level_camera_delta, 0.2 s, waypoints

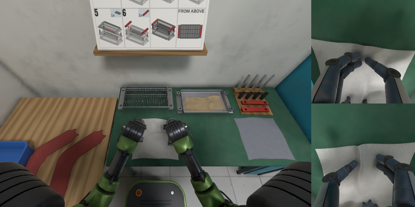R 86 756 302, 0 100 -1, 0 -1 -100, 42, tips 0 -21 146, 12 38 147, -12 38 147. L -89 757 302, 0 100 -1, 1 1 100, 6, tips 0 12 144, 12 -14 146, -12 -9 146. Base. Head 0 55. Camera 1573, 0 82 57, 100 0 0

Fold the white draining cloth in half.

R500501500500500500493t500507499i500499500m500500500 L500502500500500500496t500498501i500503501m500503501 B500500500
